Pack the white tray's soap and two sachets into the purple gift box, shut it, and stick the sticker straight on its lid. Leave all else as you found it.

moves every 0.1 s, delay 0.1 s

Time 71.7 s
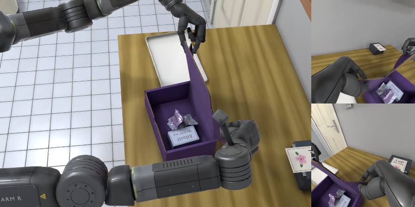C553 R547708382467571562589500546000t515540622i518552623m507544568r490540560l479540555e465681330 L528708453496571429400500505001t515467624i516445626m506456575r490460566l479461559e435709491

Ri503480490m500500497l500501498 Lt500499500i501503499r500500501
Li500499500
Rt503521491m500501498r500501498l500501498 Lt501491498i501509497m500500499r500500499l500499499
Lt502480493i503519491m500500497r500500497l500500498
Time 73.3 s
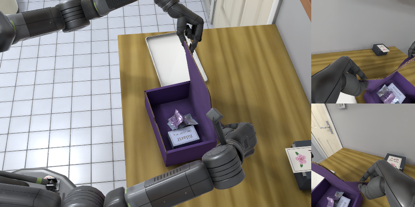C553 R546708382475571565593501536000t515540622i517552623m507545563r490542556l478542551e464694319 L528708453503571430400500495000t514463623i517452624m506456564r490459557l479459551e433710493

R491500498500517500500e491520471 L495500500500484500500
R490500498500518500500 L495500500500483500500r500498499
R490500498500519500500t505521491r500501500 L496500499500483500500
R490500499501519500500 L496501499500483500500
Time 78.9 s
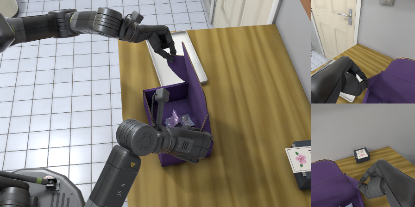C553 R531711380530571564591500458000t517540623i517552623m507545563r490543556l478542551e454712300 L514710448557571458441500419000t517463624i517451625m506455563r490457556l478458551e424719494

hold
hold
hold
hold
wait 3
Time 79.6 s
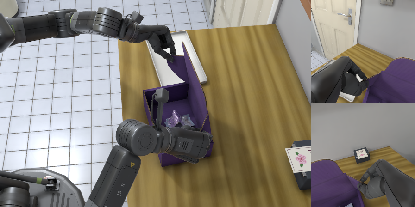C553 R531711380530571564591500458000t518540623i517552623m507545563r490543556l478542551e454712300 L514710448557571458441500419000t517463624i517451625m506455563r490457556l478458551e424719494

R494500504500503500500t503517493i503483492 L499499494500500500500t507479491i504520490
R489500507500506501500t503514495i503486494 L498499491t507482493i503517492
R486500508500507501500t503512496i502487495 L498499489500499500500t507484494i503515493
R487499508500508500500t501510496i500488495 L499498489t506486495i503514494
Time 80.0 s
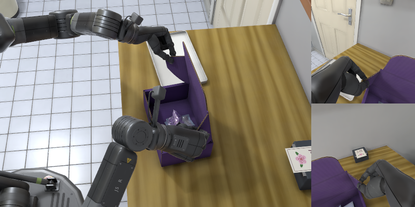C553 R528711381533571562588500453000t519539623i520553624m507545563r490543556l478542551e454713301 L514711446557571459441500419000t518464624i517451625m506455563r490457556l478458551e425720494

R488498510500509500500 L500499489500497500500t504486495i502513494
R489499512500511500500t500509497i501490496e506499518 L500499489500496500500t502487495i502512495
R489499513500512500500i501492496 L501499489500494500500t501488496i502511495
R490499513500512500500i501492497 L501498489500494500500e513499488
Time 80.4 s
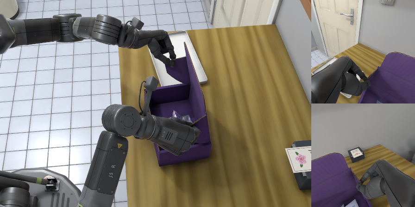C553 R525711384542571557580500440000t520538624i517553624m507545563r490543556l478542551e456714306 L514711443559571462446500416000t520464624i517451625m506455563r490457556l478458551e428721490

R492499512500510500500t498509497 L502498489499495500500t500488496
R493499512500508500500t498508497 L502498489500497500500t500489496
R494500512500507500500 L502498489500498500500
R495500512500506500500t496507498 L502498489500498500500t498490496i502512495
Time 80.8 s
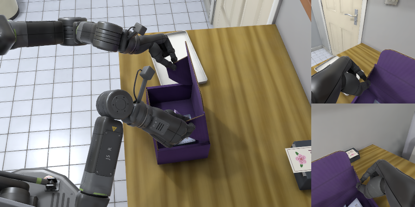C553 R522711388550571550571500429000t521539624i516556625m507545563r490543556l478542551e457713315 L515711440562571467452501412000t521464624i517449625m506455563r490457556l478458551e433721486

R496500509 Lt496490497
Rt495507497 Lt495490497
R498499503501499500500i502488495 L500498496499501499500t494490497
hold
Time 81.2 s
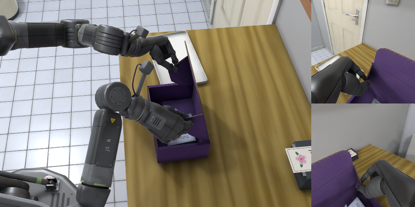C553 R522711390553571547567499426000t521538624i516556625m507545563r490543556l478542551e458713319 L515711439562571468454501411000t522465624i516448625m506455563r490457556l478458551e435721484

Rt494507497
Lt493490497i503514495
hold
Rt493506498i502487495 Lt492490496i503515494
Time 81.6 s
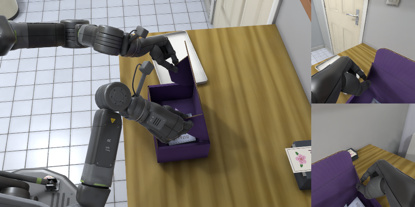C553 R522711390553571547567500426000t520538623i516557625m507545563r490543556l478542551e458713319 L515711439563571468455500411000t522464624i517447626m506455563r490457556l478458551e435721484

hold
Lt491491496
hold
Lt490490497
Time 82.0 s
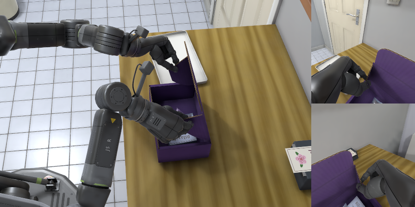C553 R522711390552571547567500426000t519538624i516557625m507545563r490543556l478542551e458713319 L515711439563571468455500411000t522465624i519447626m506455563r490457556l478458551e435721484

Rt492507497
hold
hold
hold
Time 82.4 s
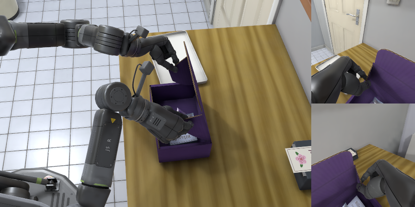C553 R522711390552571547567500426000t519538624i516557625m507545563r490543556l478542551e458713319 L515711439563571468455500411000t521465624i519447626m506455563r490457556l478458551e435721484

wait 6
Lt490489496
hold
hold
hold
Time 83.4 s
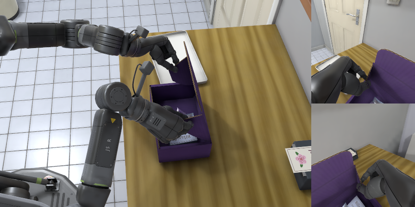C553 R522711390553571547567500425000t519538624i516557625m507545563r490543556l478542551e458713319 L515711439563571468455500411000t521465624i519447626m506455563r490457556l478458551e435721484

hold
hold
R498499503 L499498495
R494504502501497500500t493505498i502489496 L496504494500505499500t491492497i500513495
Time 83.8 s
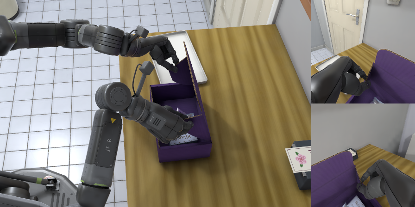C553 R522711390553571547567500425000t518538624i516557625m507545563r490543556l478542551e458713319 L515711439563571468455500411000t521465624i519447626m506455563r490457556l478458551e435721484

R489510501501496500500t494503498i502491497 L492510493500507499500t491493498i499511496
R484514500t494502499i501492498 L487514494t492494498i500510497
R483517499i501493498m500500501r500500501l501499501 L484515496t493495498i501510497m500500501r500501501l500500501
R484519497t496503499i501494498m500500502r500499501e493511490 L484518498t495495498i502509497m500500502r500501502
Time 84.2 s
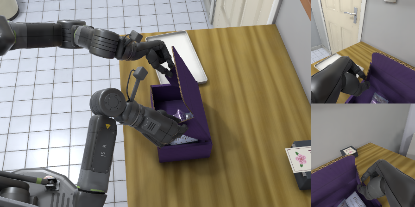C553 R518715390552571548568500427000t516536624i516558625m507545563r490543556l478542551e456717317 L512715438562571466451501413001t518466625i516446626m506455563r490457556l478458551e431723486

R485520495t498503499r500499502l501499502 L485519500499502500500t496495498m500501503l501501502
R486519493500499500500i501495499m500499502 L486519501i501507498r500501502l501501502e482506512
R487520493500498500500i501496499m500499502r500500502 L487520502500502500500i501505498m500501502
R489520492500498500500m500499502l500499501 L488520502500503500500i500503499m500500502r500500502l500500501
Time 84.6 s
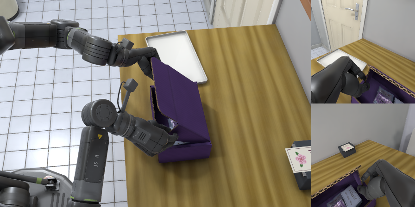C553 R512724387551571549569500428000t515535624i516557625m507544565r490542558l479541553e453722313 L506724438561570464450500414001t515469625i517449625m506456565r490458558l479459553e424727489

R491518493500498500500t499502499i500497499l500500501 L489519502500503500500r500500501l500500501
R494511496500498500500t500501500i500499500m500500499r500500499l501500500 L492512502r500500501
R497505498t501499500i500501500l500501499 L496505500m500500501l501501501
R499501499t501498500i500502500 L499500499500501501500
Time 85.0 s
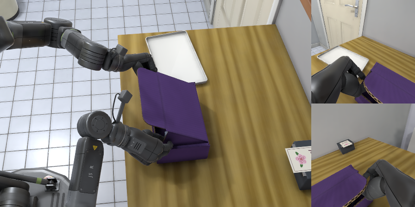C553 R509730386550571550571500430000t514535624i516557625m507544566r490542559l479541554e449726308 L502730440561570463447500415001t515469625i517450625m506456567r490458560l478459554e417729493

R499499500t500498500i500503500 Lr500500501
Rt500497500
R497497499t500495500i499506500m500500501r500500501l501499501
R488497498t500495500i499506500m500500502r500498503l500500502
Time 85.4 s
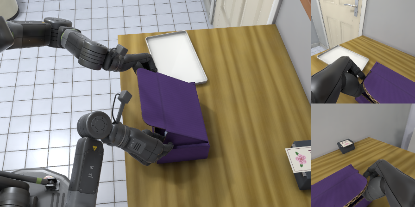C553 R508731386550571550571500430005t515532624i516561625m507544565r490542558l478541553e449726308 L502730439560571462447500415001t515469625i517450625m506456568r490458561l479460555e417729493

R477497496i499506500m500498504r500497504l501498503e497501495
R471496495498498499500i499503500m499500506r500498504l501498503
R472494495496495496500i499500500r500500502l500500503
R475493496492492494500i500499500m500501504r500500502l500500503
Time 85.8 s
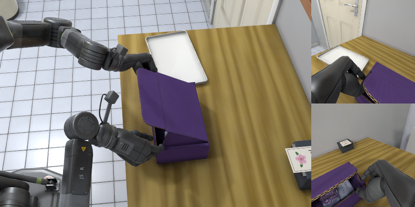C553 R500729384549571550573498431012t515528624i515567625m506543570r490539563l479539556e448727306 L502730439560571462447500415001t515469625i517450625m506456568r490458561l479460555e417729493

R478492495489489492500r500500502l500500502
R480491495488488490500m500500502r500500502
R481492495489488490500l501500501e501488482
R487494497493492494500r500501501
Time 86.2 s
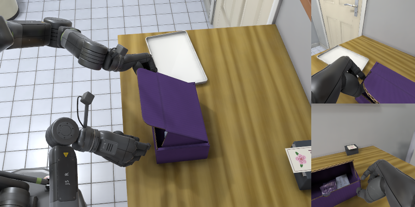C553 R491726383551572547581479445012t515528624i515566625m506543573r490540565l478539559e447725301 L502730439560571462447500415001t515469625i517450625m506456568r490458561l479460555e417729493

hold
hold
hold
hold
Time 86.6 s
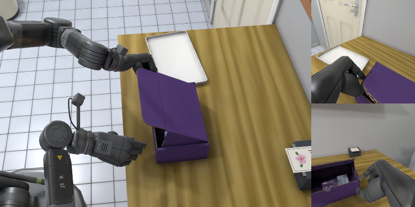C553 R489726382551572546582474450012t515528624i515566625m506543574r490540566l479539559e448723298 L502730439560571462447500415001t515469625i517450625m506456568r490458561l479460555e417729493

hold
hold
hold
hold
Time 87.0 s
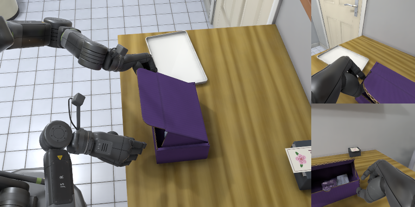C553 R489726382551572546582474450012t515528624i515566625m506543574r490540566l479539559e448723298 L502730439560571462447500415001t515469625i517450625m506456568r490458561l479460555e417729493

hold
hold
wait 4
R494493503495495496500t500502500i500497500
R489486507491490493500t500504500i500496500
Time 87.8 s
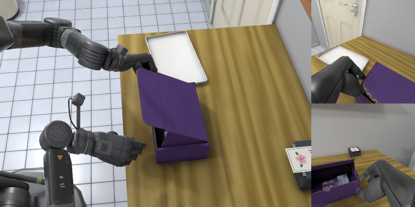C553 R489726382551572546582474450012t515528624i515566625m506543574r490540566l479539559e448723298 L502730439560571462447500415001t515469625i517450625m506456568r490458561l479460555e417729493

R488483509489488491500i500495500
R489483510488487491500i500497499
R492483511488487491500t500500501i500498500
R494482512489488491500t500501500i500498500
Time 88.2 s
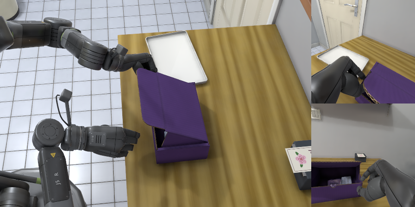C553 R485721385552573544585460465006t515532624i515562625m506543574r490540566l479539559e451718298 L502730439560571462447500415001t515469625i517450625m506456568r490458561l479460555e417729493

R496482514489488491500t500502499i500497499m500500498r500500498l500500498e510480501
R496482515489487491500t500501500i500500501m500500501r500500501l500499500e510478501
R497482515489487491500i500501500r500500501e509478500
R497483514489488491500l500500501e507480501
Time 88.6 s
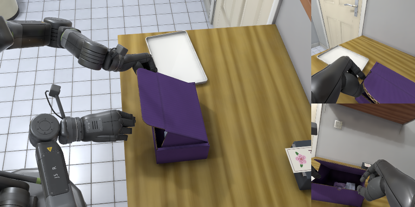C553 R483713391555573541582444491003t515533624i516559625m506543573r490540565l479539558e455710299 L502730439560571462447500415001t515469625i517450625m506456568r490458561l479460555e417729493

R498483515489488490500e507479501
R499485516489488491500
R501487518489487491500
R502489520489487491500
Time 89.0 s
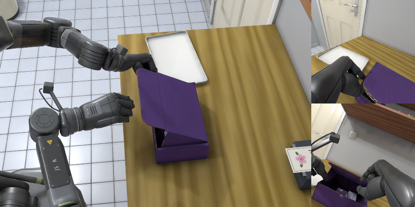C553 R483707398557572539574434515004t515533624i516561625m506543575r490540566l479539559e458701300 L502730439560571462447500415001t515469625i517450625m506456568r490458561l479460555e416729493

R505494520490489492500
R508498519492491493500
R512505512495494496500e502495502
R514509505e500500498 Lt500493498i500501499m500500501
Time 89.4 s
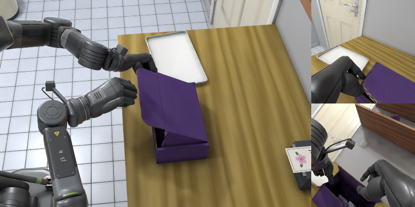C553 R485704405559571538563430534004t515533624i516561625m506543575r490540566l479539559e460696302 L502730439560571462447500415001t515469625i517450625m506456568r490458561l479460555e417729493

R513512500e498505497
R510511499
R505508499
Lt499495499
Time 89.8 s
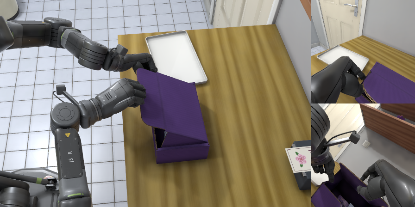C553 R491709408559571538560430538005t515533624i516561625m506543575r490540566l479539559e460697301 L502730439560571462447500415001t515469625i517450625m506456569r490458561l479460555e417729493

R498501499 Lt500498500
R498501499 L500498498t500501500i500499500
R498501499i499500501 L500498497t500501500i500498501
R498501499 L500497496t500501499i499497501
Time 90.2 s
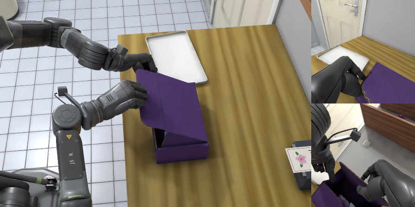C553 R491710408559571538560430538005t515533624i516562625m506543575r490540566l479539559e459698301 L502730440560571462447500415002t515470625i517451625m506456569r490458561l479460555e417729493

R498501499i500499500 L499497497t500501499i499496501
R498501499 L497497497t500505500i499493501m500500501r500500501l500500501
R498501499 L488497496t500509500i498481500m500500503r500500502l500500502
R498501499i500498500 L479496496t500506500i498480499m500500504l500501502
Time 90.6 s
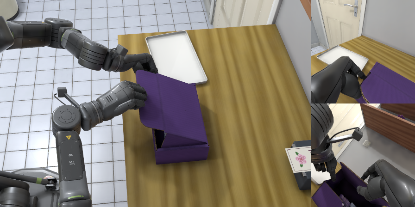C553 R491711408559571538560430538005t515532625i515563626m506543575r490540566l479539559e459698301 L502730439560571462447500415006t515472624i516447626m506456569r490458561l479460555e417729493

R498501499 L475495500500500501500t500501500i498484499m500500504r500500502l500501503
R498501499i500497499 L477494507499501503500t500495500i500500499m500500502r500500502e488491514
R498502500 L486491522498505508500t500501500i500501500m500500501e484478526
R498503500 L498487533496508512500t500504500i501500500m500500501r500500502l500500501e484469529
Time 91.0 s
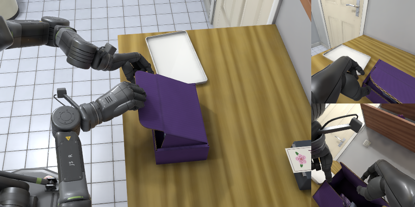C553 R490711408559571538560430538005t515532625i515562626m506543575r490540566l479539559e459699301 L494728439558572461446498416019t515477625i514429626m506456573r490459563l478461558e414728496

R496507499i500498499 L517484527495509515500t500510500i500492500r500501501
R493511498 L535482513494510516500t500514500i500487500r500501501
R492515497501500499500 L547484501494511517500i500488500r500501501
R493516497e497511500 L550485497494511517500t500506500l501500501
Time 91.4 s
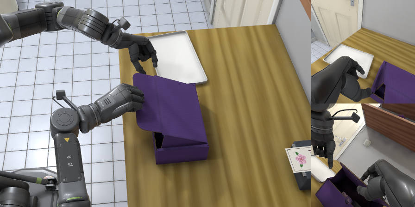C553 R489714408559571538560430538005t515532625i515561625m506543575r490540566l479539559e458701301 L499723449538578450439481423029t515485625i515424626m506456574r490459565l478461559e415718502

R493516498 L547486494494510516500
R492515499i500499500 L544488489495510516500
R492516499501500499500 L539494477495510516500
R493517499 L533499465495510515500
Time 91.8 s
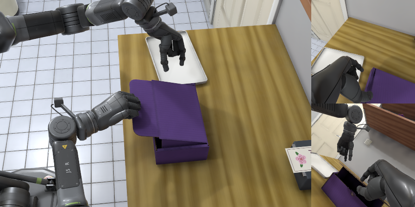C553 R486721407560570538559429538005t515532625i515561625m506543575r490540566l479539559e457706301 L518718447510579439435459436039t515491625i515416626m506456574r490460566l479461560e435711490

R495517498501500499500 L528504455495509514500
R496516499e496509499 L525507451496508514500
R496516499500500499500e496508500 L521508453497507513500
R496514499501500499500e496508500 L518507457497507511500
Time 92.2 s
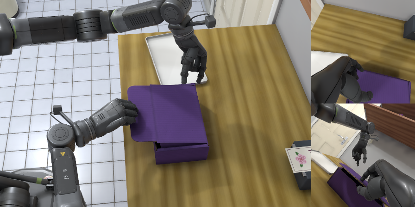C553 R484729407561569539558427537005t515532625i515562625m506543575r490540566l479539559e455712301 L530719430484573434438441449039t515491625i515416626m506456574r490460566l479461560e452702470

R496514499501500499500 L513514464497505509500
R497515499 L504527474498503506500
R497514499500500499500 L499532485499502504500
R498507500 L498519494
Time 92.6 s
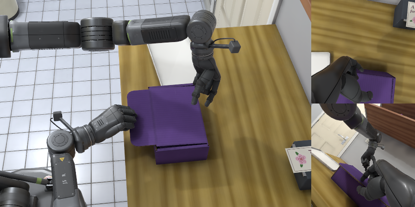C553 R483735407562568540557426536005t515532625i515562625m506543575r490540566l479539559e453716301 L535726414469567433443430457039t515491625i515416626m506456574r490460566l479461560e459694452

Ri500498500
hold
hold
Ri500497499
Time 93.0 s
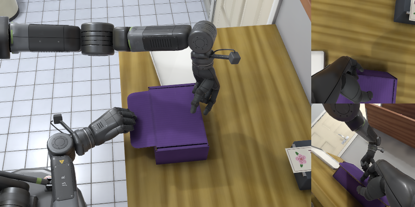C553 R483737407563567540557426536005t515532625i515562626m506543575r490540566l479539559e452717300 L534731413467566433443429458039t515491625i515416626m506456574r490460566l479461560e459696450

hold
hold
hold
hold
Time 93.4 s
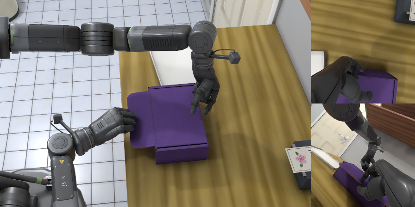C553 R483737407563567540557426536005t515532625i515561626m506543575r490540566l479539559e452717300 L535731413467566433443429458039t515491625i515416626m506456574r490460566l479461560e459696450

R500506499 L495499498
R502513499501501499500 L491499496499501500500
R504518499502501497500e494511501
R507521500503501495500e493513501
